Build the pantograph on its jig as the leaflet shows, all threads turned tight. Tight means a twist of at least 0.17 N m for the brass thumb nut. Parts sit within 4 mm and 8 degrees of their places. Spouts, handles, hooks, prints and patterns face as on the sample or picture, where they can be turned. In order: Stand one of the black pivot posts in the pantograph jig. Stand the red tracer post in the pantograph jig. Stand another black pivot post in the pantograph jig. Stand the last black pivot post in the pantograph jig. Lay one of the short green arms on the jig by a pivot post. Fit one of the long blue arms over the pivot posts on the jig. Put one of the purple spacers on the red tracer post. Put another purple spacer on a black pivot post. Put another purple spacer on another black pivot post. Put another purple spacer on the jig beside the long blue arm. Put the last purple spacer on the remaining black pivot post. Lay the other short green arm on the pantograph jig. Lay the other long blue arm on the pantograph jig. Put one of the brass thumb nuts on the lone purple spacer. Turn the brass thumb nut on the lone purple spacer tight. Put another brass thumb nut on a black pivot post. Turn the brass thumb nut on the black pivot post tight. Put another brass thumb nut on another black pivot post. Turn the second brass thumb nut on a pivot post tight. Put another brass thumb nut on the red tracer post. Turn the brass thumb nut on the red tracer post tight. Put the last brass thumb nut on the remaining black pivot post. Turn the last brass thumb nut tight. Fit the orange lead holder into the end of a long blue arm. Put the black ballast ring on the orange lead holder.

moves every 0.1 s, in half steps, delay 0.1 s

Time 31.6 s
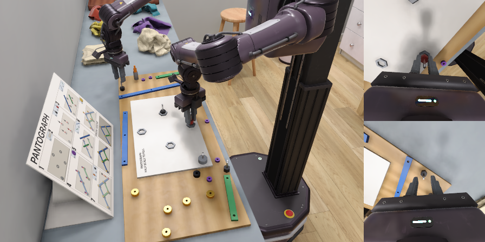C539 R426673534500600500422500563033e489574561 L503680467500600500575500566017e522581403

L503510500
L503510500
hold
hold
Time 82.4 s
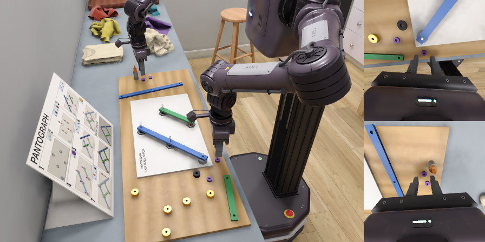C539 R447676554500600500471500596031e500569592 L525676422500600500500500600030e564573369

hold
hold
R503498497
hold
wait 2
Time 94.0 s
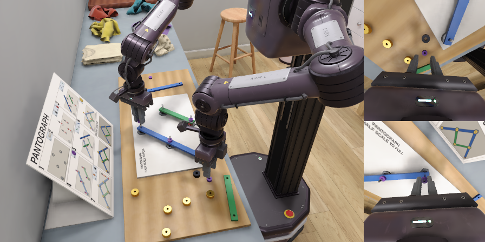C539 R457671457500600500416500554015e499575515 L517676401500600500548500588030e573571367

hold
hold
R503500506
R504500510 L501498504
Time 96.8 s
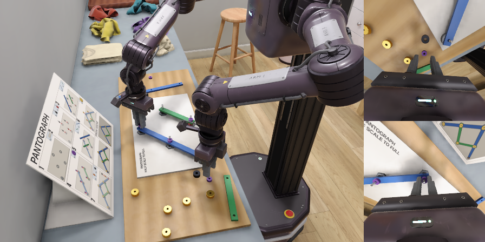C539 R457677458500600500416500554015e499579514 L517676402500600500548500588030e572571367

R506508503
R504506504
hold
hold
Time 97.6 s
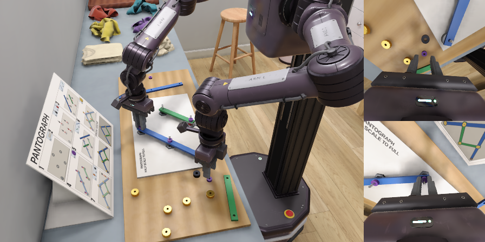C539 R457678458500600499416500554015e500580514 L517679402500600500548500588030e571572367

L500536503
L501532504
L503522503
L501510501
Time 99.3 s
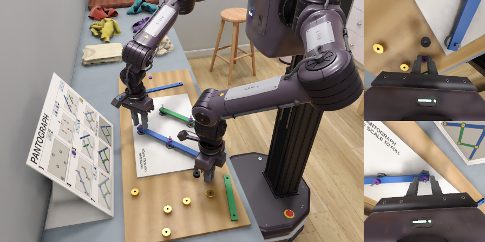C539 R457674458500600500416500554031e498577516 L517683402500600501548500588015e570573368

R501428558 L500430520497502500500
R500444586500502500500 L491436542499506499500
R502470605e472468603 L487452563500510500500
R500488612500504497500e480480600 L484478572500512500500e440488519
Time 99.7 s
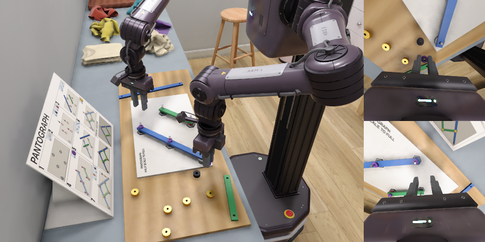C539 R457663472499600500417499555031e492569531 L516671408500600500551500586015e570571368

R500496612e490484596 L486502569500512500500
R500498609500504500500 L491516545
R502500610 L498522521500502500500
R503498612500502500500 L503514506
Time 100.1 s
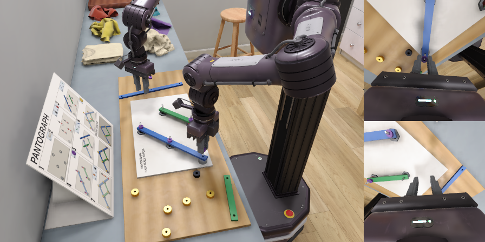C539 R456662497500600499418500558031e489564555 L513672420500600500556500583015e558569371

R503498612501504499500
R502500610
R499500610500502500500e527492577
R500500612500504500500e532490573
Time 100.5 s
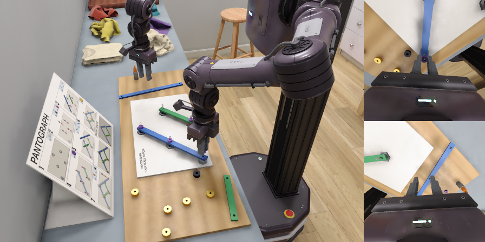C539 R456662521500600500419500559031e493564576 L513673420500600500557500583015e557570372

R502500610500504500500e536496571
R500504609500504500500e536502563
R500512606
R500534592500502500500
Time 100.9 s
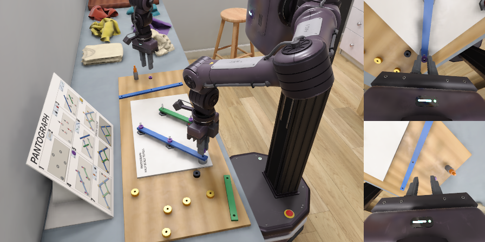C539 R456664548500600499421500561031e504563596 L513673420500600500557500582015e557570372

R501554572
R501556541
R501544516
R501522501501502501500
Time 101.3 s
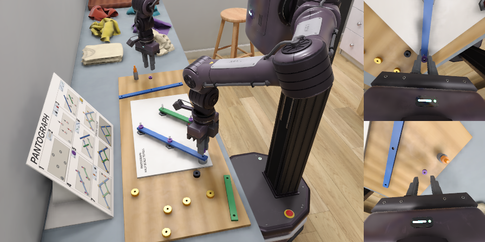C539 R456674559500600499421501562031e506567600 L513673421500600500557500583015e557570372

hold
hold
hold
hold
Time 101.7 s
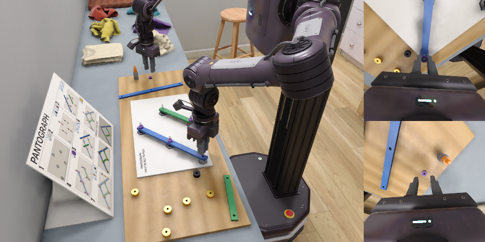C539 R456676559500600500422500563031e506568599 L513673420500600500557500582015e557570372

hold
R500498497
R499498496
hold
hold
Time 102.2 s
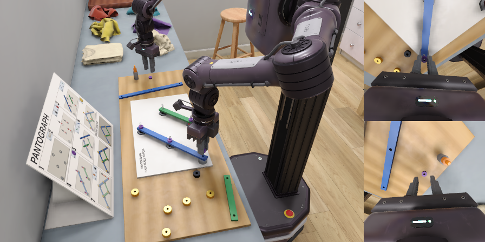C539 R455676558500600500422500563031e505568599 L513673420500600500557500583015e557570372

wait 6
L501500499
L500502500
L500506500
L500508500
L503508500499500501500
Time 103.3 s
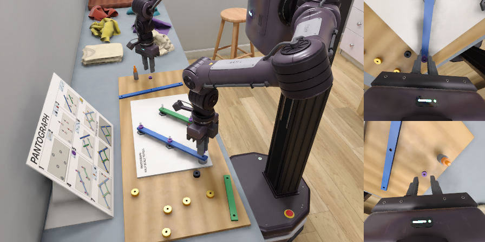C539 R455676558500600500422500563031e505568599 L512674420500600500557500583015e557571372

L503506500491500506500
L501506501486500511500
L501508501489500508500
L503510500
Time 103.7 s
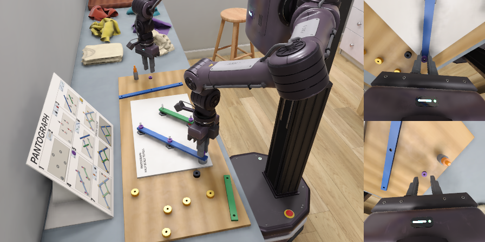C539 R455676558500600500422500563031e505568599 L512675420496600494556507582015e555572373

L503510500507500496500
L501508499516500490500
L501506499514500492500
L500504500
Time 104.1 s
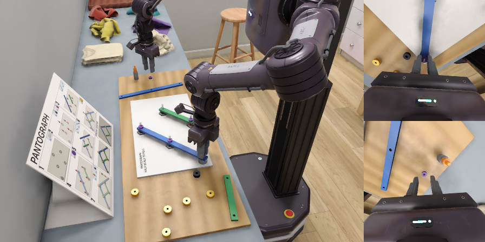C539 R455676558500600500422500563031e505568599 L513678420498600497556503582015e555573372

hold
hold
L503502500
hold
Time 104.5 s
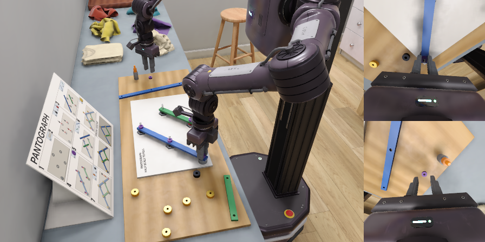C539 R455676558500600500422500563031e505568599 L512678420500600500556500583015e556573372

hold
R503506500
R503518500
R501530501
R501538501e486512483
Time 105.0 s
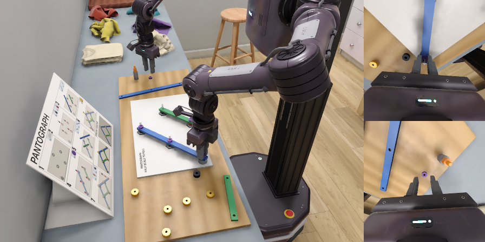C539 R456678558500600500422500563031e505569598 L512678420500600500557500583015e556573372

R501534499
R503526500
R503514500
hold
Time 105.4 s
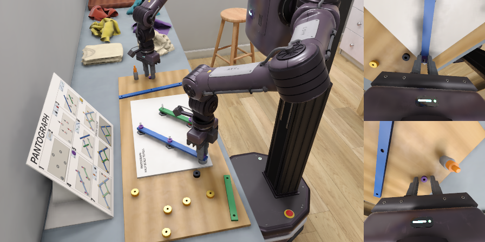C539 R456685558500600500422500563031e503572596 L512678420500600500557500583015e556573372

hold
R503498500500500500469 L503502500500500500516
hold
hold
hold
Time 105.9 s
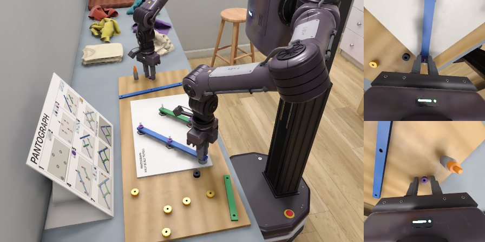C539 R456686558500600500422500563030e503572596 L512679420500600500557500582030e556573372

L501498499
hold
hold
hold
R503480500 L503480497
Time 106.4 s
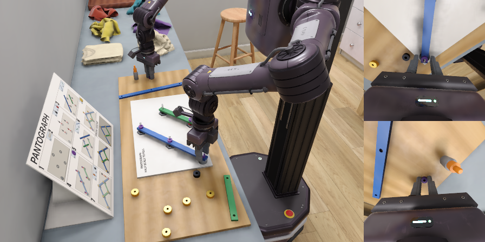C539 R456686558500600500422500563016e503572596 L512679420500600500557500582031e556573372

R503456497 L507460493500502500500
R507430485 L513456479500512500500
R512418469500498500500 L520464463500524500500
R518428441 L526474455500530500500
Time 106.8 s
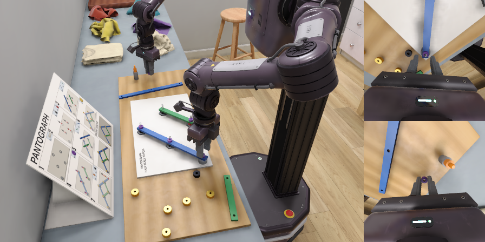C539 R456677557500600500422500563016e505569598 L514672418500600500560500580031e561571370

R525448417501496499500e475476463 L526486452500534500500
R528472403e465482447 L526494452500536500500
R528492400500496500500 L525496451500536500500
R529500399499494499500 L526498452499536499500
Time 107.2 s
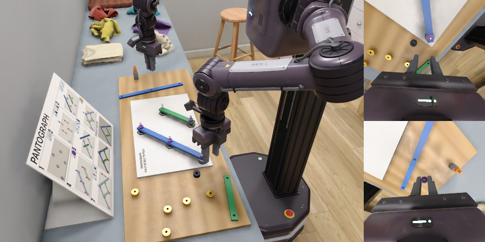C539 R460665540500600500421500561016e501563592 L519668408500600500578500563031e574570367

R531500400 L526498452497536500500
R531498400500496500500 L527500454499534501500
R531498400499496501500e471504422 L527500454500534500500
R531500397499496501500e474502416 L526502452500536500500
